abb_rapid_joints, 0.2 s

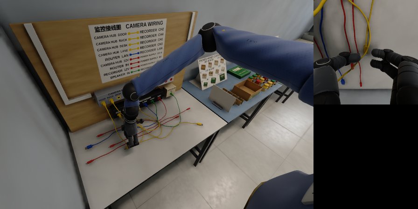R joints 87 25 -119 98 -53 -6 -6, 725 -52 67, 3 13 -99, -98 22 0, 24, tips 0 -24 158, 15 23 160, -15 23 160. Torso joints 877. Base. Camera 288 185 822, 51 -53 -68, -68 -73 6
MoveAbsJ [87.1,25.2,-118.8,98.0,-53.0,-6.0,-6.4], vmax, fine, tool0;
g_MoveTo 23.8;
Set_thumb [0.0,-23.7,158.4];
Set_index [15.2,22.7,159.9];
Set_middle [-15.2,22.6,160.0];
Set_torso [877.3];
Set_base [0.0,0.0,0.0];

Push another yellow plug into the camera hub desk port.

MoveAbsJ [85.2,28.0,-117.3,99.4,-49.7,-8.5,-3.3], vmax, fine, tool0;
g_MoveTo 24.0;
Set_index [15.2,22.4,159.7];
Set_middle [-15.2,23.1,159.8];
Set_base [0.0,-0.1,0.0];
